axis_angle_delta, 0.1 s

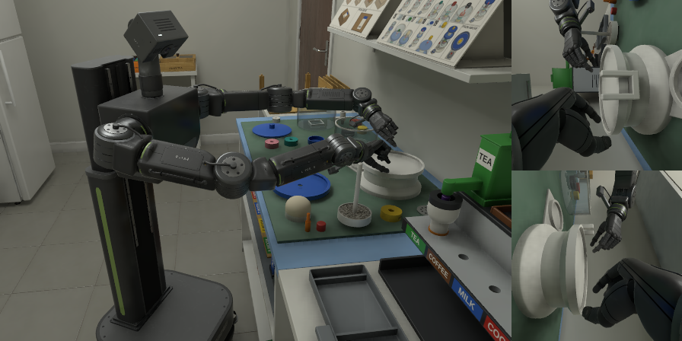R 720 172 117, 75 23 -62, -1 94 35, 14, tips 12 21 104, 13 58 105, 5 37 62, -8 34 56, -18 33 50. L 728 359 117, 73 -9 -67, -9 97 -22, 14, tips 12 -21 105, 13 -58 106, 5 -37 62, -8 -34 56, -18 -33 50. Base. Camera 735 -935 603, -32 84 -43, 93 36 -1

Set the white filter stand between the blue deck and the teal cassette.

right position: 0.3 0.0 -0.1; rotation: 0.93 -0.26 -0.27 0.5; gripper: 1.4; thumb: 0.0 0.0 0.0; index: 0.0 0.0 0.0; middle: 0.0 0.0 -0.1; little: 0.1 0.0 0.0
left position: 0.0 0.0 0.0; rotation: 0.96 0.04 -0.26 0.1; gripper: 1.3; thumb: 0.0 0.0 0.0; index: -0.1 0.0 -0.1; middle: 0.0 0.0 -0.1; ring: 0.0 0.0 -0.1; little: 0.0 0.0 0.0
base: 0.0 0.0 0.0
